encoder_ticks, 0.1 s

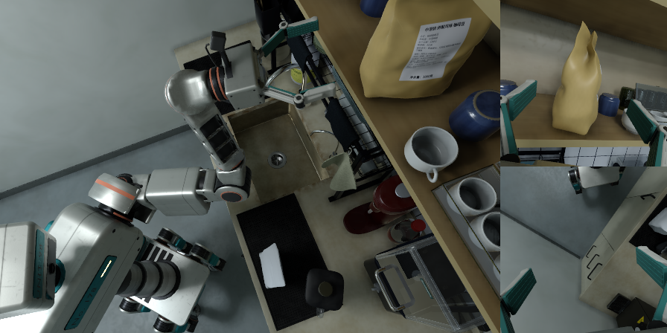R joints 149 23 -106 70 -106 154 165, 441 -190 1484, 0 1 -100, 0 100 1, 144. L joints 100 23 9 94 136 111 -51, 523 623 1750, 84 52 17, 53 -85 -1, 132. Torso joints 375. Camera 603 249 2186, -24 29 -93, 90 42 -10
3740,2314,838,2850,839,3801,3931,144,3190,2309,2151,3113,3594,3313,1464,132,375

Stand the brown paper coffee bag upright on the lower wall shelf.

done
